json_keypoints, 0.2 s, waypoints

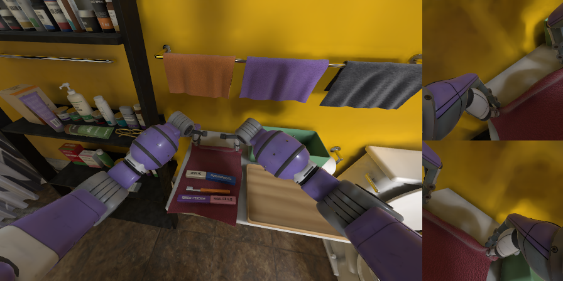R 639 -36 45, 2 0 -100, 100 0 2, 0, tips 15 37 126, 25 52 126, 8 52 127, -11 43 56. L 642 160 45, 2 0 -100, -100 0 -2, 0, tips 15 -36 125, 25 -50 126, 6 -51 125, -10 -43 56. Base. Head 9 45. Camera 174 13 534, 70 11 -70, 16 -99 0
{"right": {"points": [635.8, -36.8, 164.8, 628.7, -36.3, 44.6, 648.7, -36.3, 45.1], "thumb": [14.9, 37.4, 126.2], "index": [24.6, 51.9, 126.2], "middle": [8.2, 51.6, 127.0], "ring": [-10.8, 42.8, 55.6]}, "left": {"points": [639.2, 160.4, 164.8, 632.2, 160.3, 44.5, 652.2, 160.2, 45.0], "thumb": [15.0, -35.5, 125.4], "index": [25.4, -50.0, 125.7], "middle": [5.8, -50.5, 125.0], "ring": [-10.0, -42.9, 56.0]}, "base": [0.0, 0.0, 0.000], "head": [0.161, 0.779]}

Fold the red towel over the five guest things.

{"right": {"points": [645.8, -37.2, 147.9, 636.6, -37.0, 27.8, 656.6, -37.0, 28.0], "thumb": [16.6, 62.2, 117.2], "index": [21.2, 40.6, 121.4], "middle": [5.3, 39.4, 120.3], "ring": [-10.3, 42.6, 56.0]}, "left": {"points": [648.9, 161.9, 147.8, 639.8, 161.5, 27.7, 659.8, 161.5, 27.9], "thumb": [17.4, -57.1, 117.6], "index": [21.1, -40.2, 121.7], "middle": [5.3, -43.2, 121.2], "ring": [-10.0, -42.8, 55.8]}, "base": [0.0, -0.1, 0.000], "head": [0.163, 0.779]}
